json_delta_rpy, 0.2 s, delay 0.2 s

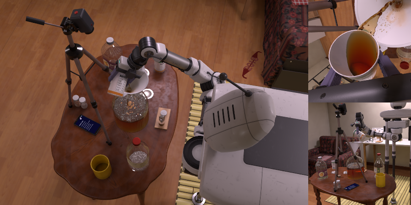R 622 -264 474, 52 24 -82, -80 -20 -57, 65. Base. Camera 320 482 1639, 10 -50 -86, -98 -20 0

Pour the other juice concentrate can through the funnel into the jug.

{"arm": {"position": {"x": 0.1, "y": -0.2, "z": -1.1}, "rotation": {"roll": 1.0, "pitch": 0.0, "yaw": 0.0}, "grip": 0.50}}
